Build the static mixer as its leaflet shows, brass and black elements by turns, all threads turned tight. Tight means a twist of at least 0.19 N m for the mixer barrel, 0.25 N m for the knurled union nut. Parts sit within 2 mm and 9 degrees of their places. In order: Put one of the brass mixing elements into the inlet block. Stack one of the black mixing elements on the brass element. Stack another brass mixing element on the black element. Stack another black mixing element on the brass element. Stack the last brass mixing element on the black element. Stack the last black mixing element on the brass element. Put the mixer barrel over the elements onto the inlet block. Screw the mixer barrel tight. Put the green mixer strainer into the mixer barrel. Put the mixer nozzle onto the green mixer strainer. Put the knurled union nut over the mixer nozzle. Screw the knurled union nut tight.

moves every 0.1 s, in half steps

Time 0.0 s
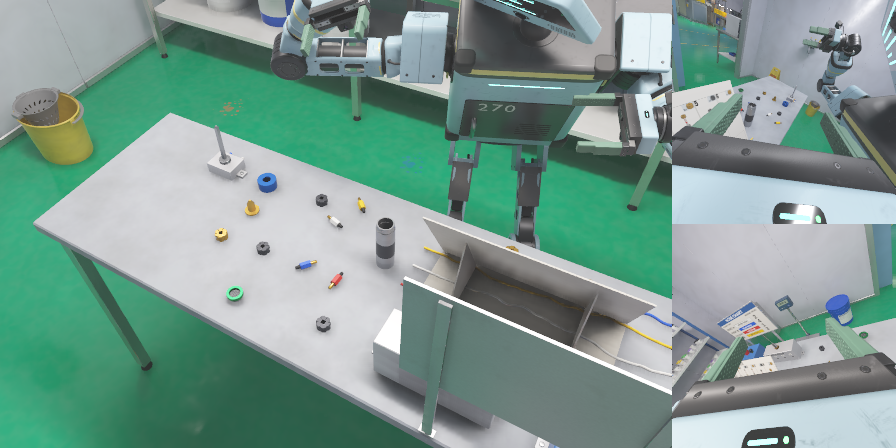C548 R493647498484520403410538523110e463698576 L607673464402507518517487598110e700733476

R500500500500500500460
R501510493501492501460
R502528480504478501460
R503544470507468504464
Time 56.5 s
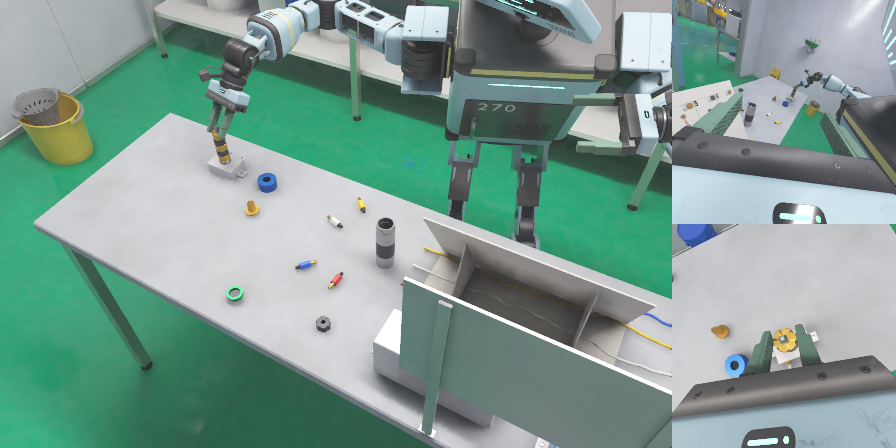C548 R410738547459579453425500566039e487692626 L607673464402507518517487598110e700733476

R500504500
hold
hold
hold
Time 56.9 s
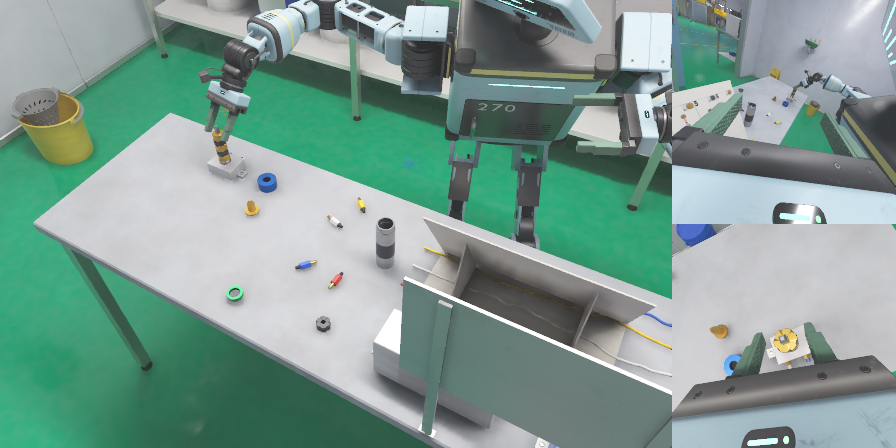C548 R410738547459579453425500566054e487692626 L607673464402507518517487598110e700733476

R509482511
R519464521
R528454523e526492522
R535454516e526496522
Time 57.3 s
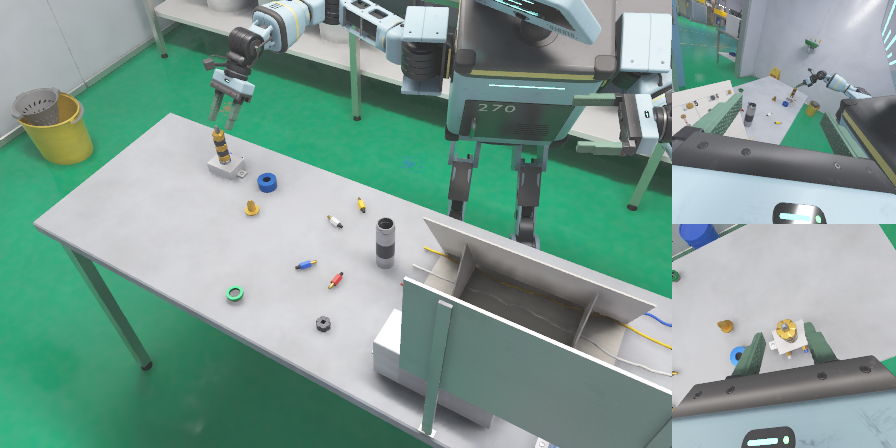C548 R414730551459579454425500566054e491690630 L607673464402507518517487598110e700733476

R548464490500498500500
R558476461
R563490435500498500500
R565500421499496501500e482490484
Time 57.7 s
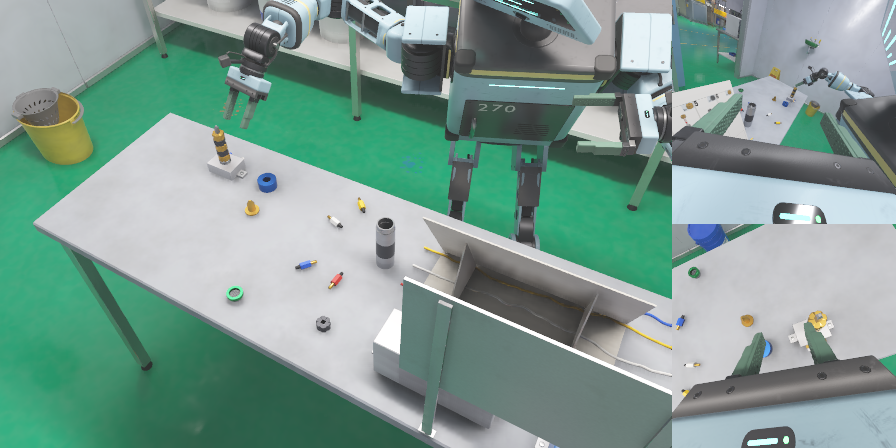C548 R427726541460578453424500565054e493686631 L607673464402507518517487598110e700733476

R565508413e472498477
R560512411
R557514409500496500500
R556514407499496501500
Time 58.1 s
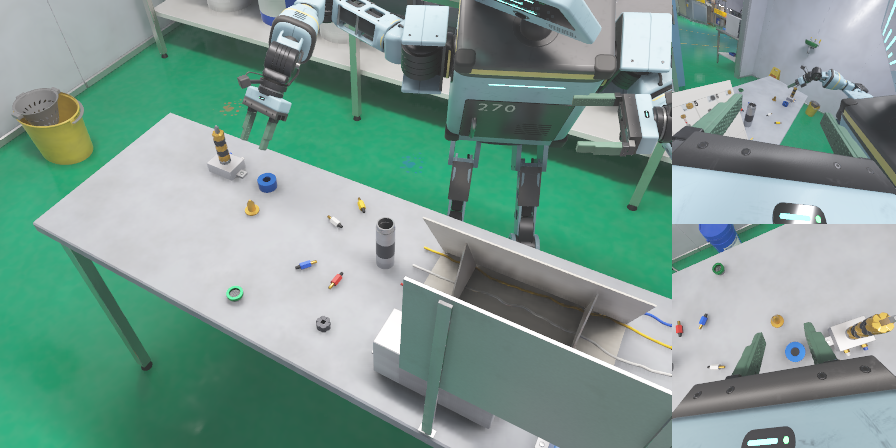C548 R440728522460578451422500563054e486685624 L607673464402507518517487598110e700733476

R555516406497496500500e448510441
R555518406497496500500e447516431
R552518406499496501500e446518420
R550520405500496500500e447520410
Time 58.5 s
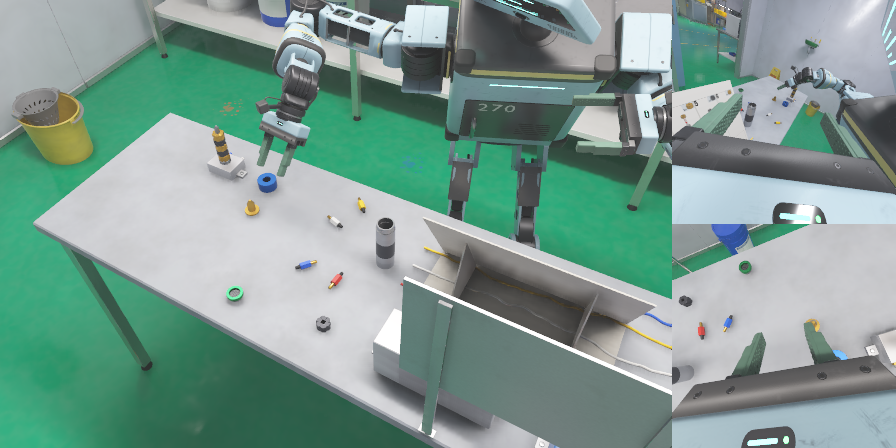C548 R452732501461577449420500561054e474688609 L607673464402507518517487598110e700733476

R549518403499494501500e453524404
R547518405499494501500
R546520403499494501500
R546520403499494501500
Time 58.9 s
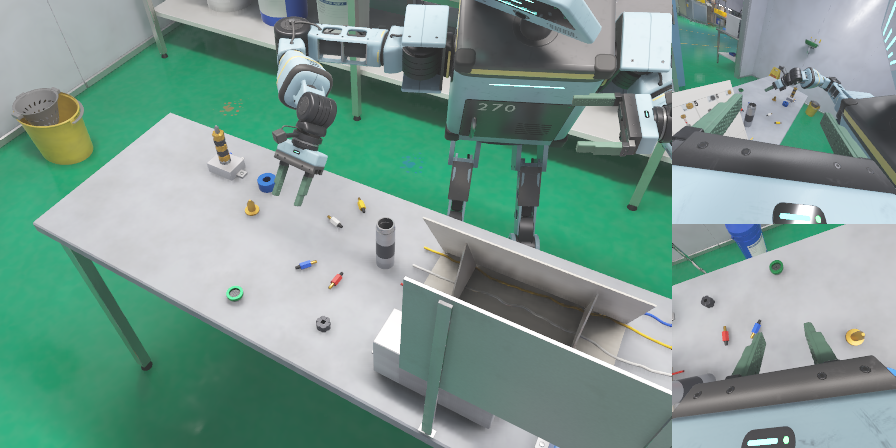C548 R462737480463576447418500557054e464693586 L607673464402507518517487598110e700733476

R543520404497494500500
R542520402497494500500
R540518401499492501500
R540518401499492501500
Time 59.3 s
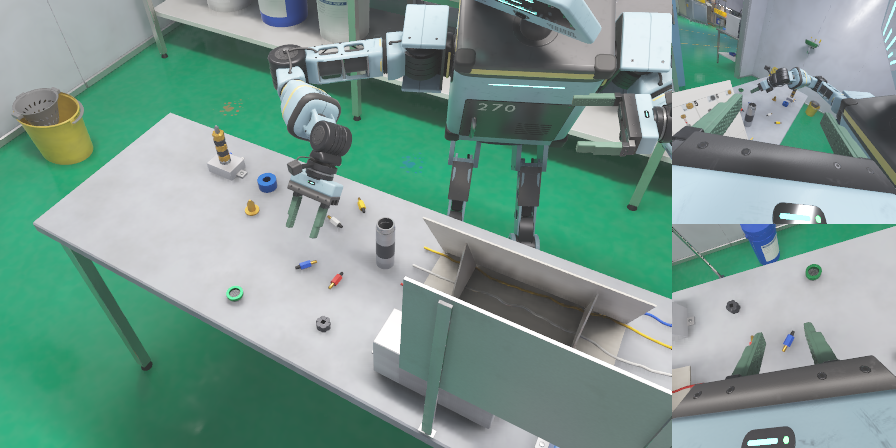C548 R471741458465576444415500553054e462699563 L607673464402507518517487598110e700733476

R539520399497492500500
R534520398497490500500
R532518398499488501500e525516409
R527520397497488503500
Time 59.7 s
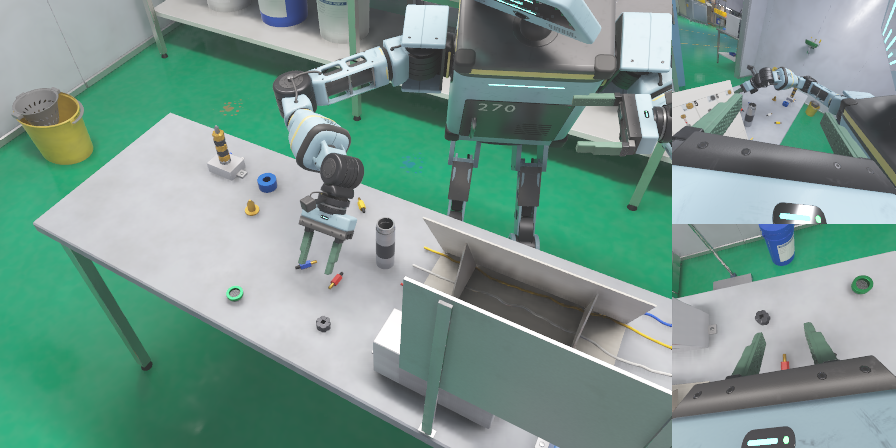C548 R479746435469575441411500546054e466705542 L607673464402507518517487598110e700733476

R519522406496486502500
R512526416497484500500
R505524439497488500500
R500520462497492500500
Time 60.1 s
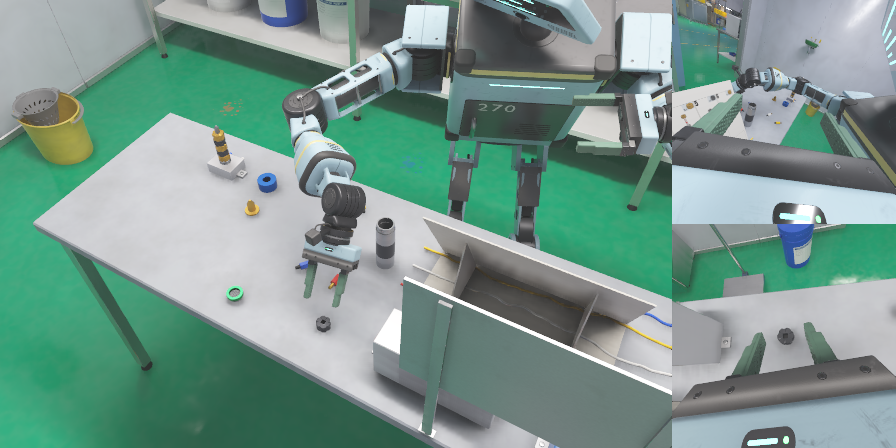C548 R481751419475574437407500537054e473709528 L607673464402507518517487598110e700733476

R498512485
R500504497499498501500
hold
hold
hold
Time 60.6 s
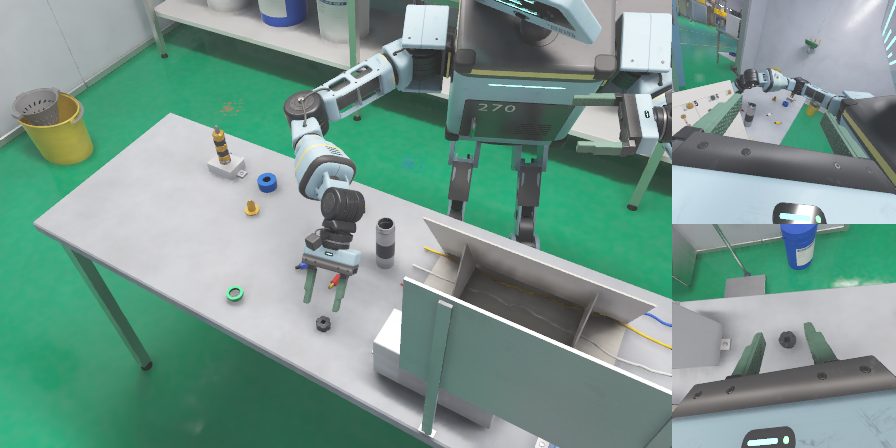C548 R481752418475573436407500536054e473710527 L607673464402507518517487598110e700733476

hold
hold
R498514490
R497530483
R497548486
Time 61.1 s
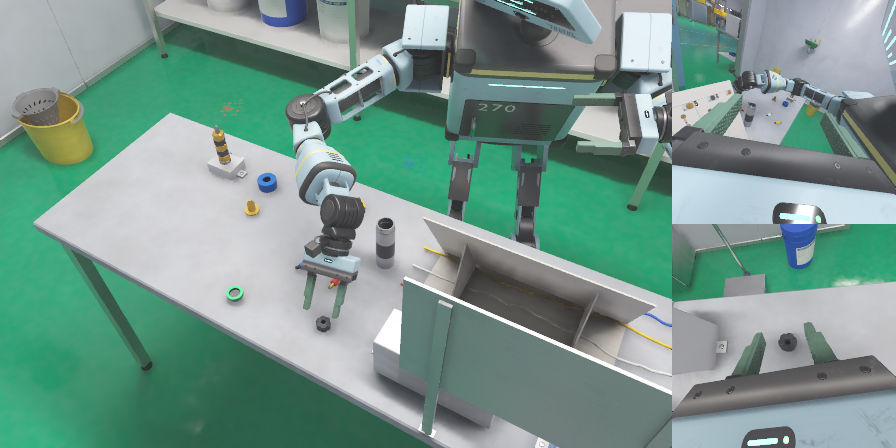C548 R481756416475573436407500536054e475711526 L607673464402507518517487598110e700733476

R498556493497500500500
R499552499
R500536500
R500520500
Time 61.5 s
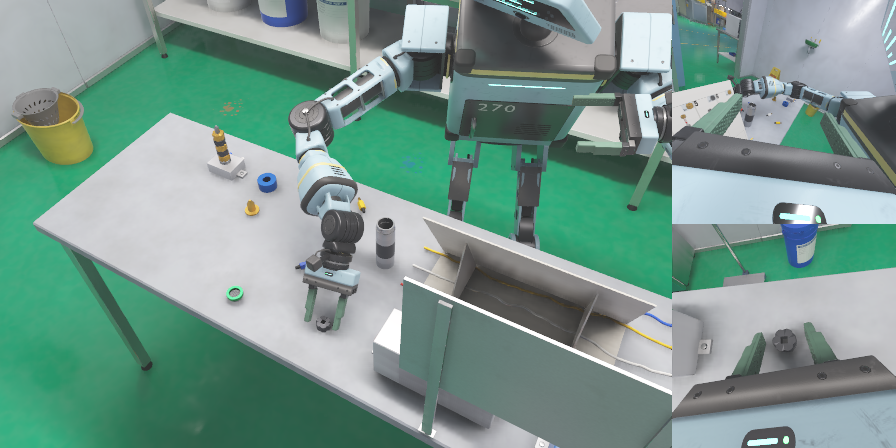C548 R481766415475572436407500536054e476716525 L607673464402507518517487598110e700733476

R500508500
hold
R500498500500500500466
hold
R500500500
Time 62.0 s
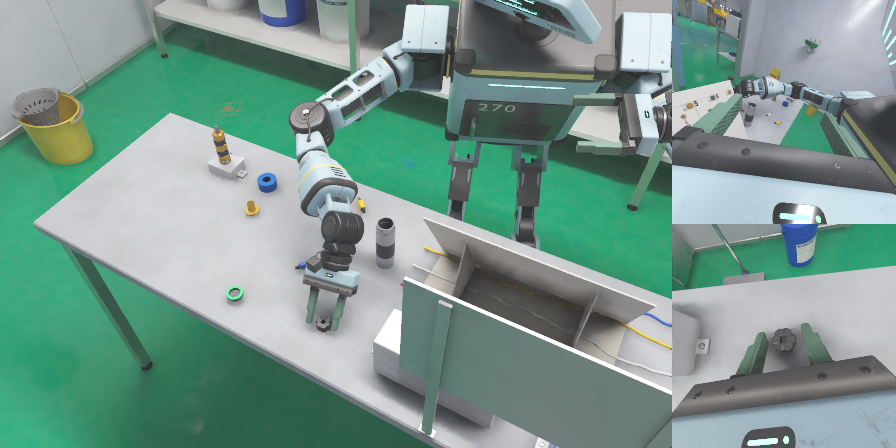C548 R480767415475572436407500536040e476716525 L607673464402507518517487598110e700733476

hold
hold
hold
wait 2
R500486500e497486497
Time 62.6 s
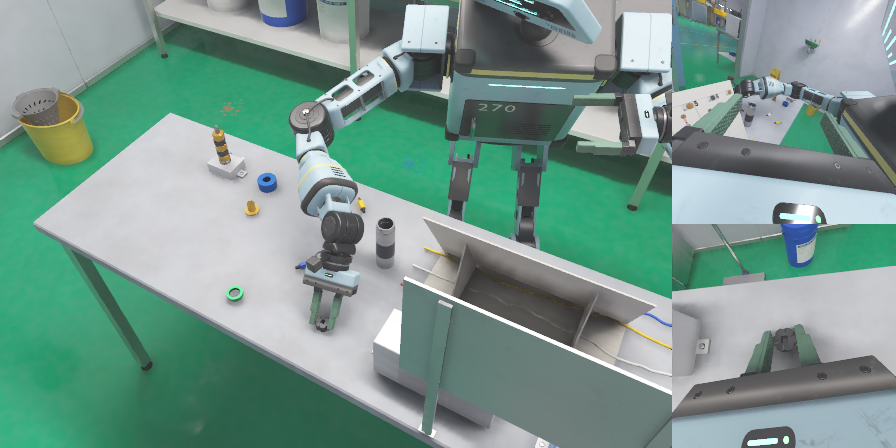C548 R480766415475573436407500536031e476716525 L607673464402507518517487598110e700733476

R499472504500502500500
R491468519500508500500
R480474539500514500500
R467474562500524500500
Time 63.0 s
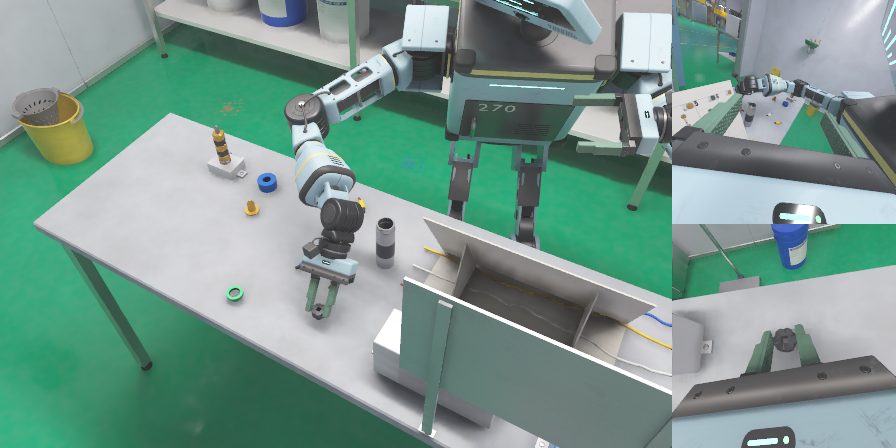C548 R477760421470572438410500543031e473713528 L607673464402507518517487598110e700733476

R458472584500532500500
R451470597500536500500
R449468600501536501500
R449468600501538501500
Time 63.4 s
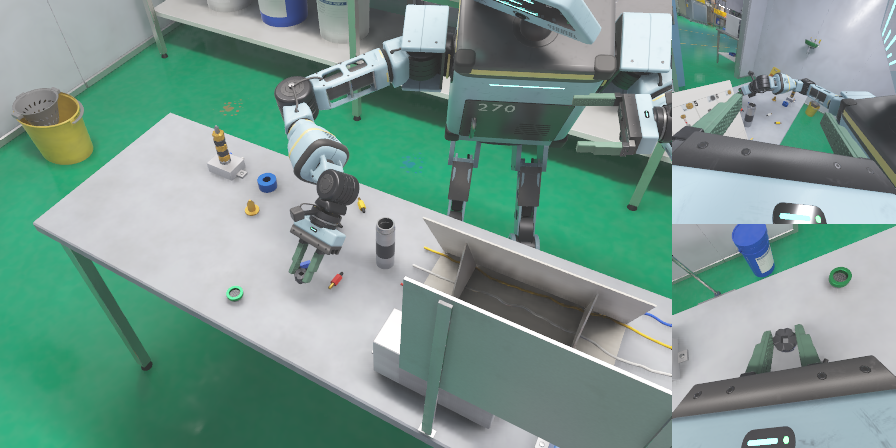C548 R467753442455572448424500566031e467709542 L607673464402507518517487598110e700733476

R449468602501538499500
R450468604501538499500
R449468605500538500500
R449468605501538501500
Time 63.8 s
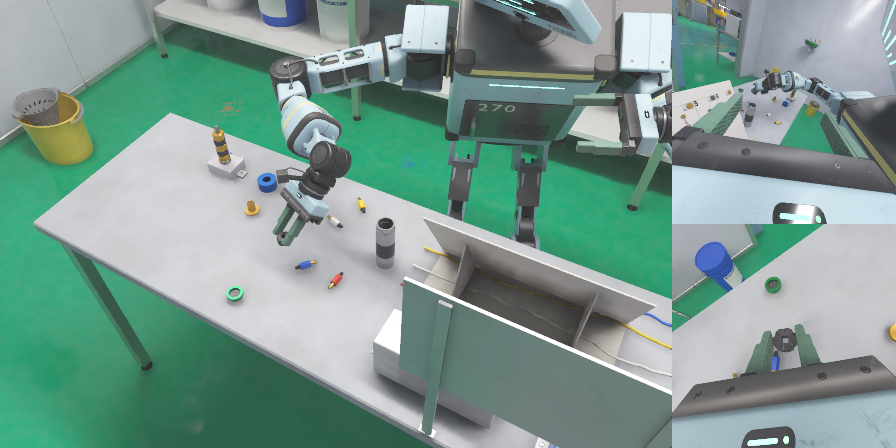C548 R456746465442572462446501584031e463704556 L607673464402507518517487598110e700733476

R450468604503538500500
R451468602501538499500
R450468604500536500500
R450466604500536500500
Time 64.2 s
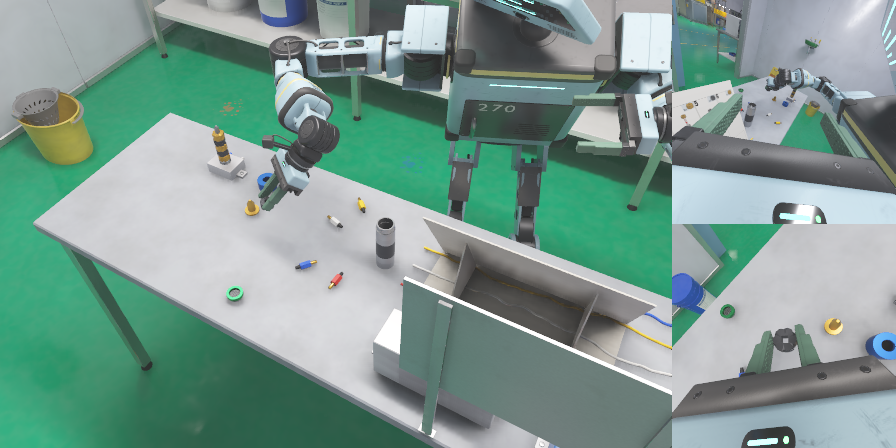C548 R445739487434572480471500596031e462698571 L607673464402507518517487598110e700733476

R450466604500538500500
R451468602501536501500
R451468602503536500500e511482562
R451468602501536499500e515486560
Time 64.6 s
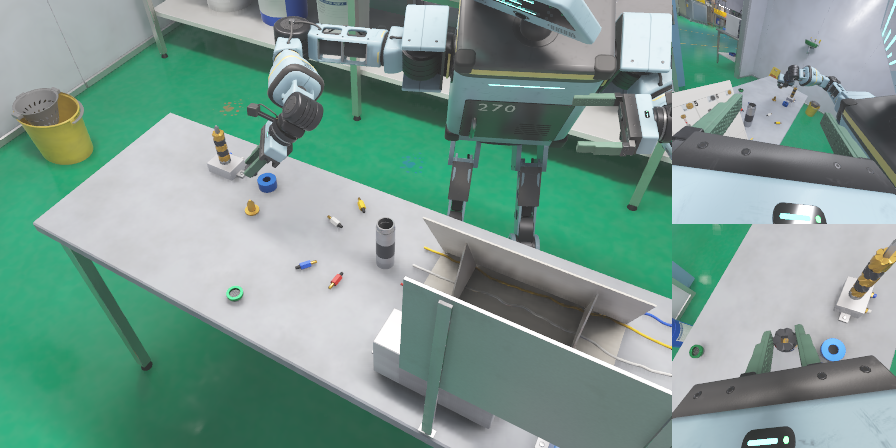C548 R435732510431573499498500600031e464692586 L607673464402507518517487598110e700733476

R451466602500536500500e516488559
R453468604500536500500
R454468602500536500500
R458476595501534501500
